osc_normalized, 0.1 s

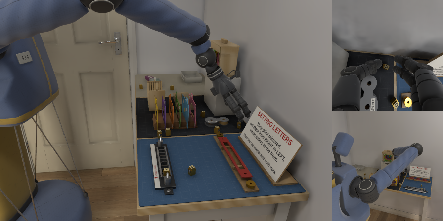R 1025 -91 59, 57 -11 -82, 16 -96 24, 29, tips 0 -26 176, 15 25 178, -15 25 178. Base. Camera 792 -1012 481, -6 91 -41, 100 7 0

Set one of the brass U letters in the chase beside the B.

[0.000, -0.002, -0.047, 0.000, 0.000, 0.000, 0.62, 0.000, 0.000, 0.000, 0.000, 0.000, 0.000, 0.000, 0.000, 0.000, 0.000, 0.000, 0.000]
